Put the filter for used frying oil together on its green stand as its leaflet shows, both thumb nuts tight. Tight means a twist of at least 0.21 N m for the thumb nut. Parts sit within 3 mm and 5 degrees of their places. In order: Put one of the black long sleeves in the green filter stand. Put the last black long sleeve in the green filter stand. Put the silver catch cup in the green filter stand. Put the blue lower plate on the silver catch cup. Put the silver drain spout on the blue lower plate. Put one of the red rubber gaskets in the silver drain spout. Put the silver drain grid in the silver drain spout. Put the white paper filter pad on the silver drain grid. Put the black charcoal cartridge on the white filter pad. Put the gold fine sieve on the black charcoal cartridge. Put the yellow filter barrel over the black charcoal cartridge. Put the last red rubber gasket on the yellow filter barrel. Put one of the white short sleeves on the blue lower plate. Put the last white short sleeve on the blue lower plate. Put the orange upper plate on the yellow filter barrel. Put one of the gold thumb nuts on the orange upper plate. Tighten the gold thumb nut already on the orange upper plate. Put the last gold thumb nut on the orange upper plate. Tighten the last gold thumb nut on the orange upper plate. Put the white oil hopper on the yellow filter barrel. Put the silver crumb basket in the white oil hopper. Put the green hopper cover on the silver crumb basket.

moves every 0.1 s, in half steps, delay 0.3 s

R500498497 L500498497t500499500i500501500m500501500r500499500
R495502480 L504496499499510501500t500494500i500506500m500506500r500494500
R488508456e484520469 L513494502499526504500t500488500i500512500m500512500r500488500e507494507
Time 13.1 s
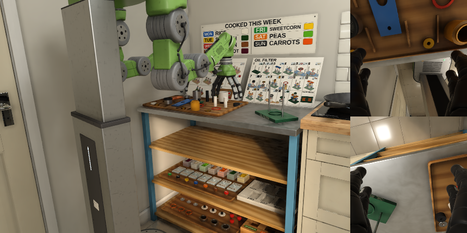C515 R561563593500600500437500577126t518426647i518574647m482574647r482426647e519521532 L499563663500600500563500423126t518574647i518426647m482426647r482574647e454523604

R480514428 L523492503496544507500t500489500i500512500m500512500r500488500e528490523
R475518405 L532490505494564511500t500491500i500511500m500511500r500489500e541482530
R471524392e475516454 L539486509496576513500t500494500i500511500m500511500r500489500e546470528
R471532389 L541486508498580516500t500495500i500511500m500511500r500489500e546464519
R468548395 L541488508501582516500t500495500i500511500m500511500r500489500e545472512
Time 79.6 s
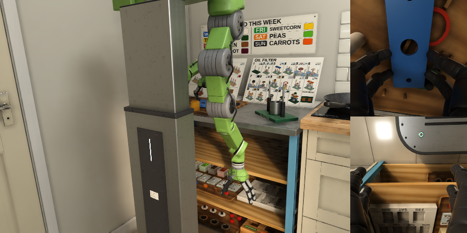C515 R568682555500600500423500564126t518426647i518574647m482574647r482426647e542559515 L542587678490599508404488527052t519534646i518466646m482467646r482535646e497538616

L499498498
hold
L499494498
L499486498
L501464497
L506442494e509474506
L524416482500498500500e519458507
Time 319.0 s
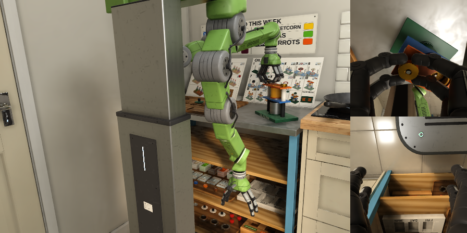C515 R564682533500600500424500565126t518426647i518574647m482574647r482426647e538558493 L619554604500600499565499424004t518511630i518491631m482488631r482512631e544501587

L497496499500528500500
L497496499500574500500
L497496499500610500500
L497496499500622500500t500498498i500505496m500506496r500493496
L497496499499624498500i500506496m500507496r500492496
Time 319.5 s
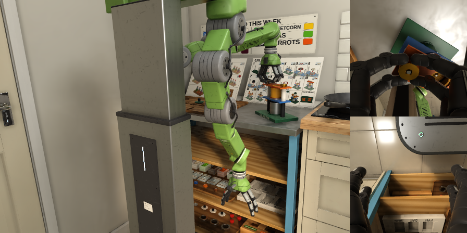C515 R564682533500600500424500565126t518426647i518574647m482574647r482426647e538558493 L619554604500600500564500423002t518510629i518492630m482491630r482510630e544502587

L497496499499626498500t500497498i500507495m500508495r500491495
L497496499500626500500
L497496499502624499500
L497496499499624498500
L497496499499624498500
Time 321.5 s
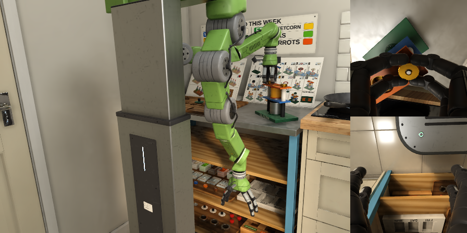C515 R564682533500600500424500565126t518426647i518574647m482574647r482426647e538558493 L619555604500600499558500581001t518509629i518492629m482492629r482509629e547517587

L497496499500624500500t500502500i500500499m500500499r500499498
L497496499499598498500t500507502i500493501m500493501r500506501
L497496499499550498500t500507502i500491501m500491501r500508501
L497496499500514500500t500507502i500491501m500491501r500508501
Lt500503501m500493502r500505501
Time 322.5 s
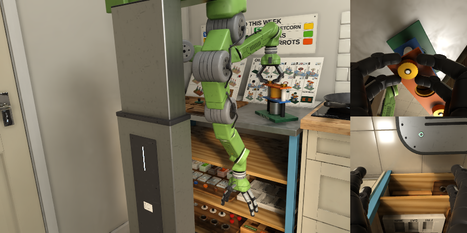C515 R564682533500600500424500565126t518426647i518574647m482574647r482426647e538558493 L619554604500600500593500462020t518518631i518482631m482481631r482518631e548517588

L496498498500376500500
L497498499500376500500
L497498499500374500500
L496498501500376500500e498492501
L497498499500376500500
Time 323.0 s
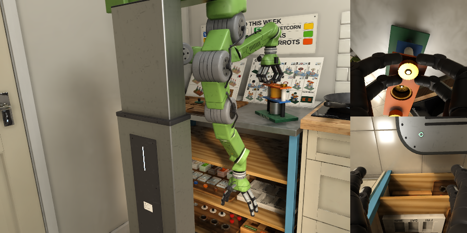C515 R564682533500600500424500565126t518426647i518574647m482574647r482426647e538558493 L619555604500600500587500548018t518517630i518483630m482483630r482517631e547516587

L497498499498376501500
L496498498498376501500
L496498501500376500500
L496498501500376500500e497488499
L496498501500376500500
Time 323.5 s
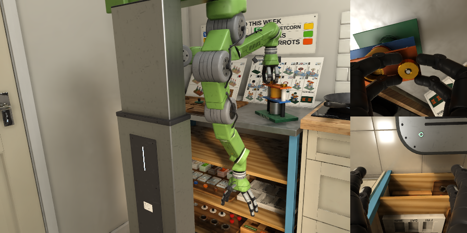C515 R564682533500600500424500565126t518426647i518574647m482574647r482426647e538558493 L619555604500600500494500600018t518517630i518483630m482483630r482517630e546513587

L497498499500376500500
L497498499500376500500
L497498499500376500500
L496498501500376500500e496482501
L496498501500376500500e498490501
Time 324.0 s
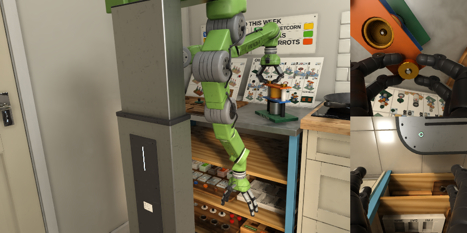C515 R564682533500600500424500565126t518426647i518574647m482574647r482426647e538558493 L619555604500600500408500539018t518517630i518483630m482483630r482517630e545508587

L497498499500376500500e498496501
L497498499500376500500e500500500
L497498499500376500500e500502500
L497498499500376500500t500495500i500505500m500505500r500495500e500502500
L496498498500376500500e500500500
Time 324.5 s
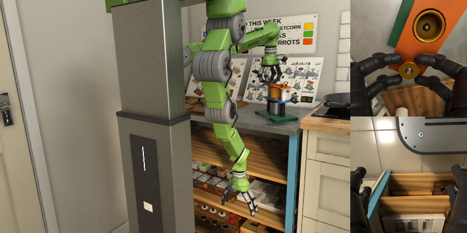C515 R564682533500600500424500565126t518426647i518574647m482574647r482426647e538558493 L619554604500600500424500435018t518517630i518483630m482483630r482517630e545504587

L497498499500376500500i500505500m500505500r500495500
L497498499500376500500t500497500i500505500m500505500r500495500e497492499
L496498501500402500500t500497500i500505500m500499500r500495500
L497498499500450500500t500497500i500505500m500499500r500501500
Lt500502500i500505500
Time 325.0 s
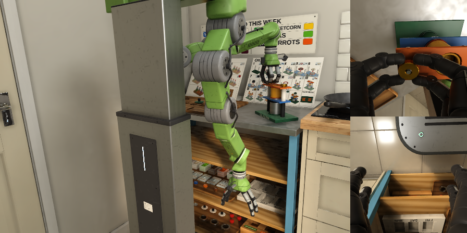C515 R564682533500600500424500565126t518426647i518574647m482574647r482426647e538558493 L619554604500600499514500401010t518513630i518487630m482487630r482513631e544503587

Lt500500499i500502499m500502499r500498499
Lt500497498i500504496m500505497r500493497
L497498499502504499500t500493496i500509493m500511494r500488494
L497498499502508499500t500490494i500516490m500516491r500483490
L497496499500534500500t500489493i500518488m500518489r500481488
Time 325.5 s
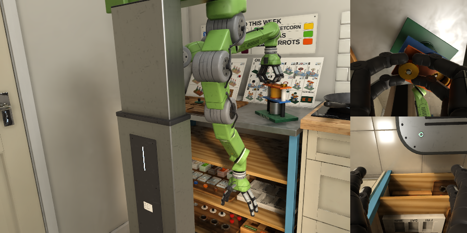C515 R564682533500600500424500565126t518426647i518574647m482574647r482426647e538558493 L619555604500600499565500424005t518512631i518491632m482487631r482512631e544502587

L497496499500576500500t500489493i500517488m500518489r500482488
L497496499499606498500t500488492i500519486m500519487r500480486
L497494499499616498500t500486491i500521484m500519486r500479484
L497494499500616500500t500485490i500524482m500521484r500477482
L497494499502616499500t500485490m500522484r500476482
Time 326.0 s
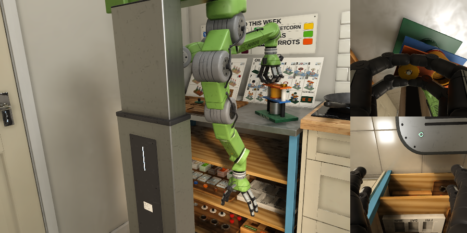C515 R564682533500600500424500565126t518426647i518574647m482574647r482426647e538558493 L619555604500600500542500409000t518507628i518495628m482494628r482505628e544504587

L497496499499616498500i500524482
L497496499500618500500t500485489i500524481m500523483r500475481
L497496499500618500500
L497498499500616500500t500484488i500525480m500523482r500474480
L497498499500616500500
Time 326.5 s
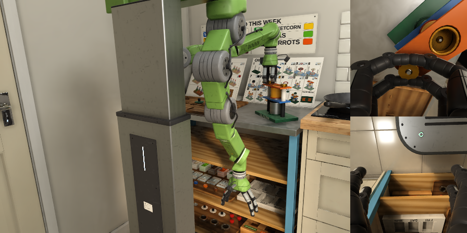C515 R564682533500600500424500565126t518426647i518574647m482574647r482426647e538558493 L619555604500600500452500412000t519505629i518496629m482495629r482505629e545508587

L497498499500616500500
L497498499500606500500t499484487i500525479m500524480r500474479
L497498499500588500500i500524480m500523481r500475480
L497498499500574500500t499485488i500524481m500523482r500476481
L497498499500568500500
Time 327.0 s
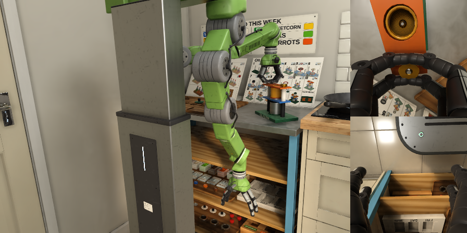C515 R564682533500600500424500565126t518426647i518574647m482574647r482426647e538558493 L619555604500600500400500509000t519504630i518496630m482495630r482505630e546511587

L497498499500568500500i500523481
L497498499502568499500t500486489i500522482m500521484r500477483
L497498499499568498500
L497498499500566500500
L496498501500568500500
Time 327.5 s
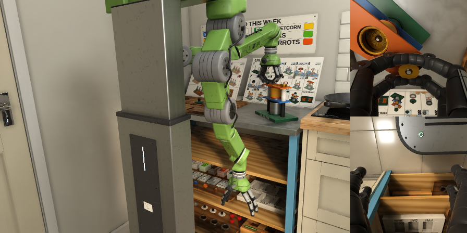C515 R564682533500600500424500565126t518426647i518574647m482574647r482426647e538558493 L619555604500600500429500571000t519504630i518496630m482495630r482505630e547513587

L497498499500568500500t499487490i500521484m500520485r500478484
L497498499500568500500
L498498501502568499500
L498498501502568499500t500488490i500520485m500519486r500479485
L497498499500568500500
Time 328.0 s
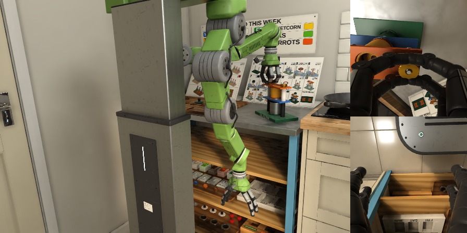C515 R564682533500600500424500565126t518426647i518574647m482574647r482426647e538558493 L619555604500600499483501598000t519504630i518496630m482495630r482505630e547515587

L497498499500568500500t500488491i500519486m500518487r500480486
L498498501500568500500
L498498501500568500500t499489492i500518487m500517488r500481487
L497498499500568500500t499492494i500515491m500513492r500485491
L497498499499568498500t499494495i500512493m500510493r500488493
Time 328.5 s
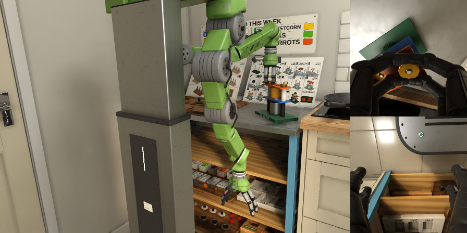C515 R564682533500600500424500565126t518426647i518574647m482574647r482426647e538558493 L619555604500600500542500591000t519504630i518496631m482496630r482505630e547516587

L497498499499570498500t500496496i500510494m500508495r500490494
L497500499500560500500t500497497i500509495m500507496r500491495
L498498501500542500500t499496496i500511494m500508494r500489494
L498498501500530500500t499485486i500530477m500524478r500470476
L498498501500526500500
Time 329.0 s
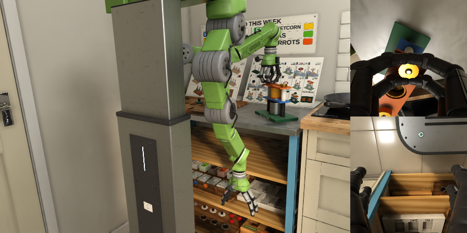C515 R564682533500600500424500565126t518426647i518574647m482574647r482426647e538558493 L619555604501600499586500551000t519502631i518494631m482497630r482506631e547517587

L498498501500526500500
L497498499500524500500t499485485i500532476r500469476
L497498499500496500500
hold
Lm500524478
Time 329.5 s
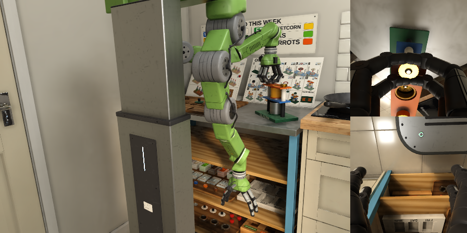C515 R564682533500600500424500565126t518426647i518574647m482574647r482426647e538558493 L619555604500600499597500525000t519500631i518492631m482498631r482507631e548517588

hold
Lr500468476
L497498499500500500500
hold
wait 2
Li500530477r500470477
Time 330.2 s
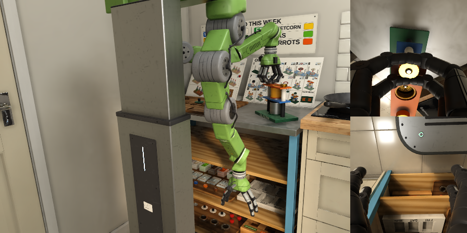C515 R564682533500600500424500565126t518426647i518574647m482574647r482426647e538558493 L619555604500600500596500527000t519501631i518493631m482498631r482507631e548517587

Lt499489489i500526482m500519483r500474482
Lt499503497i500509493m500502494r500491493
Lt499515500i500492499m500487499r500508499
Lt499519501i500487500m500483500r500511500
Lt499521502i500485501m500483501r500511500
Lt500513500i500491500m500488500
Lt500502499i500498500m500497500r500502500
Lt500496499m500502500r500499500
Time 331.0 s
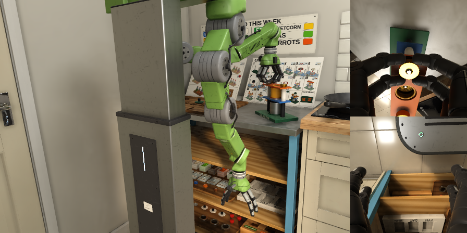C515 R564682533500600500424500565126t518426647i518574647m482574647r482426647e538558493 L619555604500600500596500528008t518512631i518488630m482488630r482513630e548518587

L496480501500502500500i500502500
L495460503t500497500i500502500m500503500
L481456529500494500500t500498500e491466516
Re501500502 L460470563500486500500t500503500i500497500m500497500r500503500
L443484591500482500500t500508500i500492500m500491500r500509500
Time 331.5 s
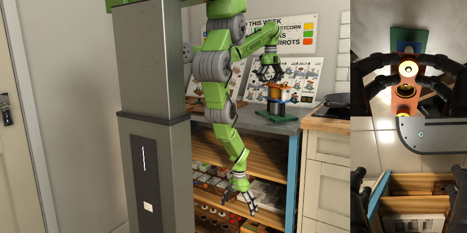C515 R564682533500600500424500565126t518426647i518574647m482574647r482426647e538558493 L619552604500600500596500526022t518519630i518481630m482481630r482518630e548517587

L435502604500478500500t500514501i500486501m500486501r500514501
L434510610500476500500t500514506i500483508m500483508r500517508
L435524608500476500500t500511507
L436534606501478502500m500493506
L437540603501478502500
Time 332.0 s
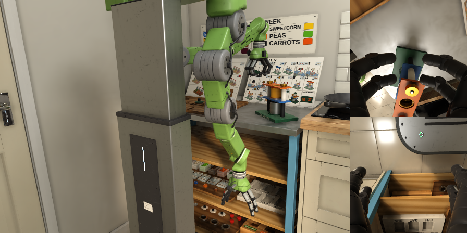C515 R564682533500600500424500565126t518426647i518574647m482574647r482426647e538558493 L608547624501600500592499540040t518529631i518472631m482472631r482528631e541513596

L438544605501478502500
L438546605500476500500
L438544602500476500500
L438544602502476499500t500501500
L442542600503478501500t500501501
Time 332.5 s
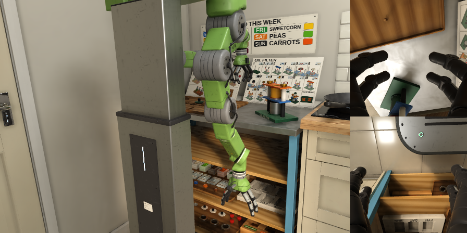C515 R564682533500600500424500565126t518426647i518574647m482574647r482426647e538558493 L592558651500600499582500558059t518537638i518462638m482462639r482538638e532520609

L443540594503480501500
L454532575502484499500
L467522551502488499500
L483510526
hold
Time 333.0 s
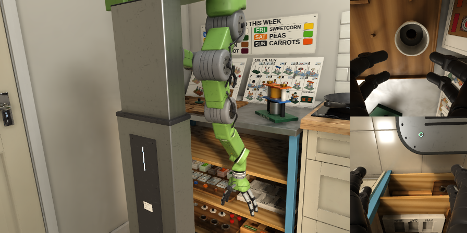C515 R564682533500600500424500565126t518426647i518574647m482574647r482426647e538558493 L577569677499600499569501573060t518538639i518462638m482462639r482538638e525522623

L499498498
hold
hold
hold
hold
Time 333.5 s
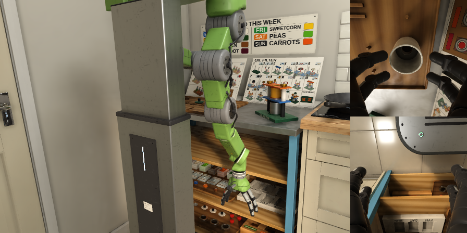C515 R564682533500600500424500565126t518426647i518574647m482574647r482426647e538558493 L574571682500600500566500575060t518538639i518462638m482462639r482538638e522521626

L501500497
hold
L501498497
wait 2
Re507492510 L493512497500498500500e494498494
L491528494
